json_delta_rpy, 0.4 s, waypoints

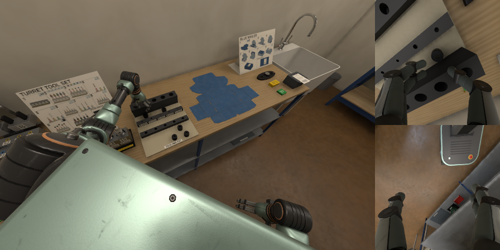R 225 -261 46, 1 0 -100, 1 100 0, 126, tips 0 -75 146, 12 74 147, -12 74 147. L 500 529 100, 3 5 -100, -22 98 4, 41, tips 0 28 145, 12 -30 147, -12 -30 147. Base. Head 24 57. Camera 113 24 738, 50 23 -83, 41 -91 0

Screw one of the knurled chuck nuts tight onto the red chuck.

{"right": {"position": {"x": 2.0, "y": 3.9, "z": 1.1}, "rotation": {"roll": -0.2, "pitch": 0.0, "yaw": 0.0}, "thumb": {"thumb_x": 0.0, "thumb_y": 0.1, "thumb_z": 0.0}, "index": {"index_x": 0.0, "index_y": -0.2, "index_z": 0.1}, "middle": {"middle_x": 0.0, "middle_y": -0.2, "middle_z": 0.1}}, "left": {"position": {"x": -7.1, "y": 1.1, "z": -23.0}, "rotation": {"roll": -2.7, "pitch": 2.0, "yaw": 30.0}, "grip": 0.36, "thumb": {"thumb_x": 0.0, "thumb_y": 3.8, "thumb_z": 1.9}, "index": {"index_x": 0.0, "index_y": 0.4, "index_z": 0.2}, "middle": {"middle_x": 0.0, "middle_y": 0.1, "middle_z": -0.2}}, "base": {"forward": -0.5, "left": 0.1, "turn_left": 0.1}, "head": {"pan": -0.1, "tilt": 0.0}}
